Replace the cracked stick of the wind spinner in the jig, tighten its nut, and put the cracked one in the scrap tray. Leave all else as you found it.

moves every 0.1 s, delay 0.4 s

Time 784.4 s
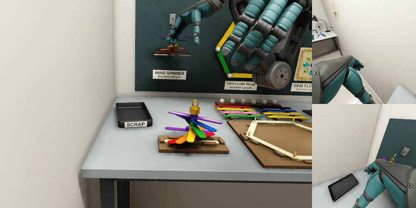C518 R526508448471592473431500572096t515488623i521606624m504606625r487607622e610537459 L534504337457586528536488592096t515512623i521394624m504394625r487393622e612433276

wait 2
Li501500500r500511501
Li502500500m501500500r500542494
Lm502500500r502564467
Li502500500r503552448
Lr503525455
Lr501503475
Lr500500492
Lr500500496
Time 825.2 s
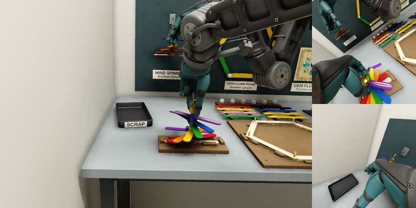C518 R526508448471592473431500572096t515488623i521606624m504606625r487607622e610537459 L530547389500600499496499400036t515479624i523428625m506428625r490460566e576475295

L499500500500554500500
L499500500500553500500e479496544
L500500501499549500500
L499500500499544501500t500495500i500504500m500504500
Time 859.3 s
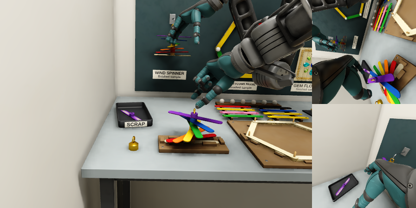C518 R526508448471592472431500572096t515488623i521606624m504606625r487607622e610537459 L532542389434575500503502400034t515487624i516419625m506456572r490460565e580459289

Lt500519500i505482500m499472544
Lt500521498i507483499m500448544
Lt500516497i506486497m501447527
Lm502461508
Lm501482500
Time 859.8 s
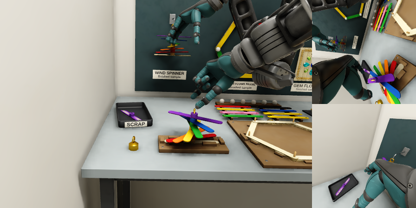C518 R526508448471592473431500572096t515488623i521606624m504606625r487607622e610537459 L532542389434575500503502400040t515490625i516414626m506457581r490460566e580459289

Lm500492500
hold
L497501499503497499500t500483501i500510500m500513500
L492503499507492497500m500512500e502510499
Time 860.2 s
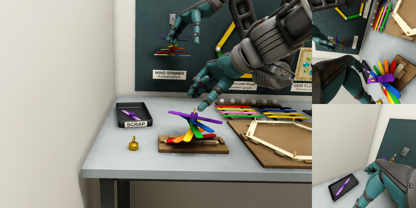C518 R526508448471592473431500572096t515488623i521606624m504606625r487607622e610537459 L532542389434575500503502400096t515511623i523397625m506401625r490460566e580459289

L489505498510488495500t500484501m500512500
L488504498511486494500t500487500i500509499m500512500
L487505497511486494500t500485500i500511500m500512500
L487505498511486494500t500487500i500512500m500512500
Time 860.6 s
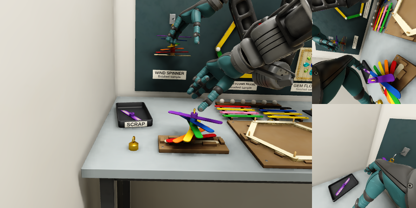C518 R526508448471592473431500572096t515488623i521606624m504606625r487607622e610537459 L531542389434575500504504400096t515509623i523399626m506396625r490460566e581460289

L487506498510485494500t500496500i500512500m500512500
L488505498510485494500t500498500i500505500m500505500
L487505498509485494500t500498500i500505500m500505500
L487505498509485494500t500498500i500501500m500501500
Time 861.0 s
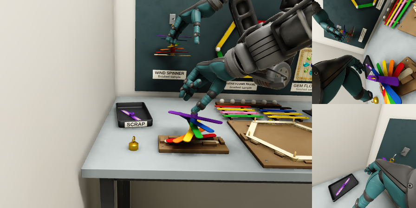C518 R526508448471592473431500572096t515488623i521606624m504606625r487607622e610537459 L527544388441581500523517404060t515488624i523414625m506414625r490460566e582467288

L487505499509485494500t500494499i500504499m500504499r500500497
L487505498509484494500t500499500i500501500m500501500r500501500
L488505498508484494500t500495499i500503499m500503499r500500499e495509507
L488506498507484494500t500502500i500500501m500500501r500500502e494507507
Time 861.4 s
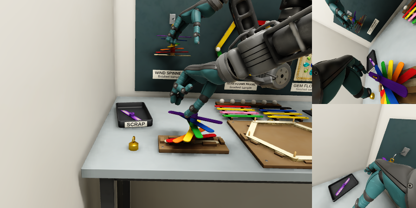C518 R526508448471592473431500572096t515488623i521606624m504606625r487607622e610537459 L522546388449586500544526414044t515482624i523424625m506423625r490460566e583473288

L487505498507484495500e494508508
L487506498507484494500t500503501
L487505499507484494500
L487506498506484494500
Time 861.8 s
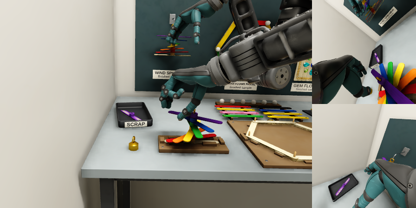C518 R526508448471592473431500572096t515488623i521606624m504606625r487607622e610537459 L517549387457590500564531430037t515479624i523426625m506426625r490460565e582478290

L487505498505484494500
L488505498505483494500
L487505498505483494500
L487506498505483494500e490506514
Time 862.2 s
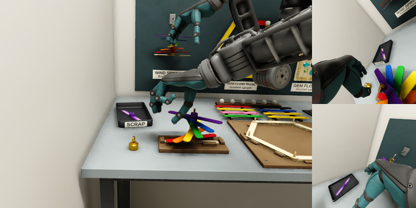C518 R526508448471592473431500572096t515488623i521606624m504606625r487607622e610537459 L512551386465594500581530450039t515481624i523426626m506426626r490460566e579481294

L487506498504483494500e489503514
L487505498503483494500
L487505498503483494500
L488506498503483494500
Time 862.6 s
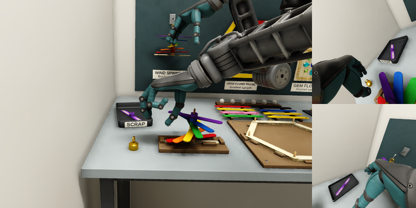C518 R526508448471592473431500572096t515488623i521606624m504606625r487607622e610537459 L507553386473596500593526473039t515481625i523426626m506426626r490460566e577485299

L487505498503482494500
L486505498502482494500
L486506498501483494500
L487506498501483494500e489503521
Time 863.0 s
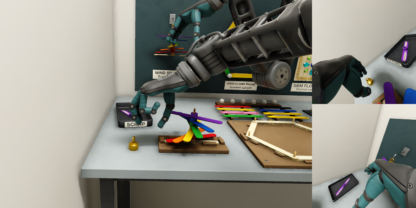C518 R526508448471592473431500572096t515488623i521606624m504606625r487607622e610537459 L502556385482598500598518497039t515481625i523426626m506426626r490460566e573487305

L488506498501483494500e489502522
L487504498501483494500
L490504499500487495500
L495502499500493498500
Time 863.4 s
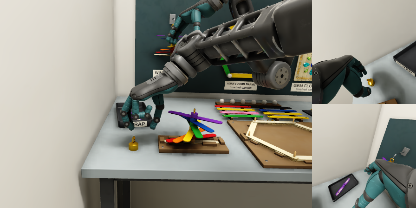C518 R526508448471592473431500572096t515488623i521606624m504606625r487607622e610537459 L497558384491600500597509522039t515481625i523426626m506426626r490460566e569490312

hold
hold
hold
L500506501t500499500i500501500m500501500
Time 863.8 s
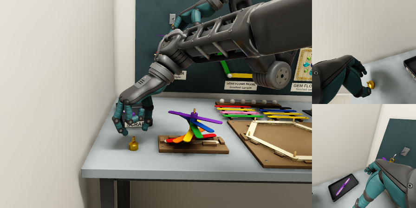C518 R526508448471592473431500572096t515488623i521606624m504606625r487607622e610537459 L492560384500600500590500544039t515481625i523426626m506426626r490460566e566491321

L501512500
L501517500
L501519500t500499500
L500518501
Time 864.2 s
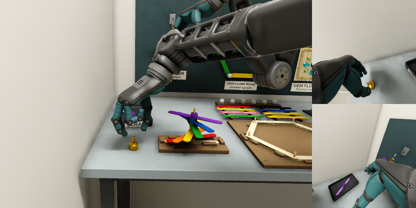C518 R526508448471592473431500572096t515488623i521606624m504606625r487607622e610537459 L492560384500600500589500545039t515481625i523426626m506426626r490460566e565491321

L500514500t500494500i500507500m500506500
L500510500
L500507500t500495500i500507500m500506500
Lt500495500i500505500m500506500
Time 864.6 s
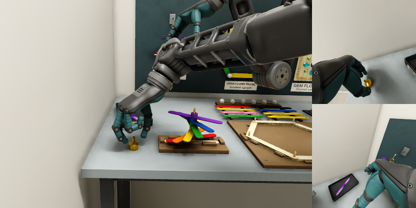C518 R526508448471592473431500572096t515488623i521606624m504606625r487607622e610537459 L492566384500600500589500545038t515480625i523427626m506427626r490460566e566494323

L500501500t500495500
Lt500497499i500504499m500502499
Lt500491497i500506498m500505498r500500498
Lt501487496i499508497m500506497r500500497
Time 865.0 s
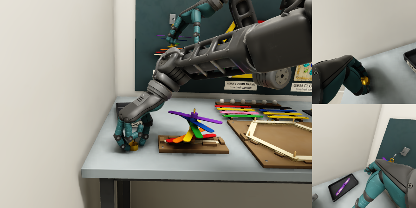C518 R526508448471592473431500572096t515488623i521606624m504606625r487607622e610537459 L492571384500600500589500545026t515474625i523434626m506433626r490460566e567496324

Lt501487496m500506497
Lt501485496i499507498m500507497r500500497
Li499507498r500500497
Lt501483495i499508497m500508497
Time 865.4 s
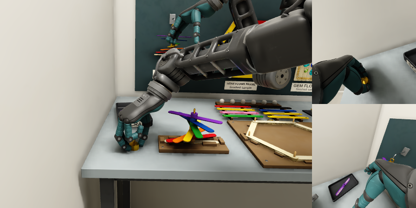C518 R526508448471592473431500572096t515488623i521606624m504606625r487607622e610537459 L492571384500600500589500545020t515472624i524438626m506436625r490460566e567496324

L500497500t501484495r500500497
L500493500t501486496i499507498m499507498e497494498
L500488500m499506498r500499497
L502484500t502487496r500499497
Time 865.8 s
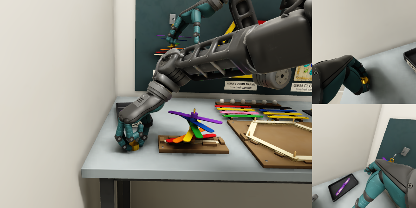C518 R526508448471592473431500572096t515488623i521606624m504606625r487607622e610537459 L492571384500600500589500545018t515470624i524438625m506437625r490460562e567496324

L511479502
L520475504t501489497i498506498r500499498
L531470506m500505498
L540468507t501490497r500498499e504489482
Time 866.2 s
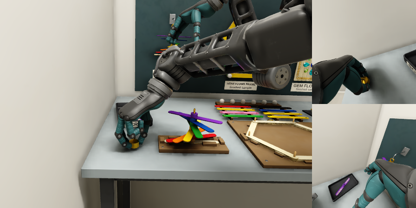C518 R526508448471592473431500572096t515488623i521606624m504606625r487607622e610537459 L492569384499600500589501545018t515470624i524438625m506437625r490460559e566494324

L545467508500500499500
L547469508
L545473509t501488497
L542477508e502496494
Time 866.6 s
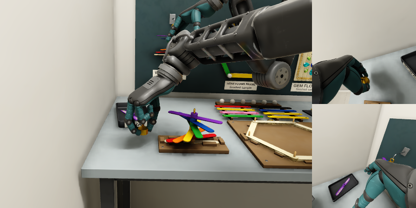C518 R526508448471592472431500572096t515488623i521606624m504606625r487607622e610537459 L500559385499600500589501545018t516470624i524438625m506437625r490458556e567491318

L534485507t501487496i499507498m500506498e500496497
L525491504e500498499
L516498503e501502500
L510502502t500488497
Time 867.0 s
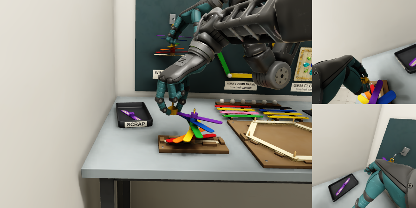C518 R526508448471592472431500572096t515488623i521606624m504606625r487607622e610537459 L518546388499600500589500545018t516470624i523438625m506437625r490457555e569488312

L505503502
hold
L500500500
Lt501488497i499506498m500505498
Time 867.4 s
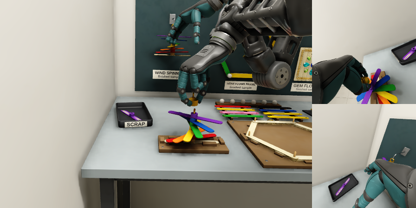C518 R526508448471592472431500572096t515488623i521606624m504606625r487607622e610537459 L529542389500600500589500545018t516470624i523438625m506437625r490457555e569488311

Lt501489497
L499502500t501490497
L498504501
L498504501
L499503500t501489497
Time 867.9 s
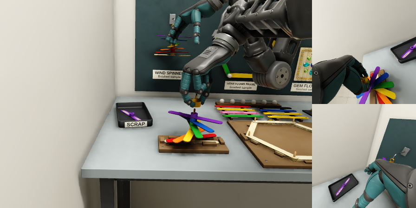C518 R526508448471592473431500572096t515488623i521606624m504606625r487607622e610537459 L531543390500600500589500545018t515470624i523438625m506437625r490457555e569488311

L500503500t501488497
L500504500t501487497
L500504501m500506498
L500503500
